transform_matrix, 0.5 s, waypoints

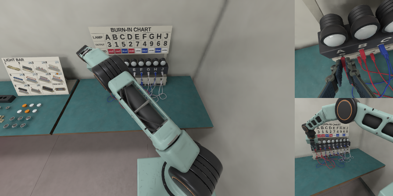R 702 410 171, 50 -1 -87, -1 -100 1, 11. Camera -3 130 708, 64 -4 -77, -6 -100 0
matrix: 0.866 -0.008 0.500 0.702 -0.002 -1.000 -0.011 0.410 0.500 0.009 -0.866 0.171; gripper: 0.011

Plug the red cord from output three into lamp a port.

matrix: 0.864 -0.019 0.502 0.712 -0.012 -1.000 -0.016 0.411 0.503 0.007 -0.865 0.171; gripper: 0.006
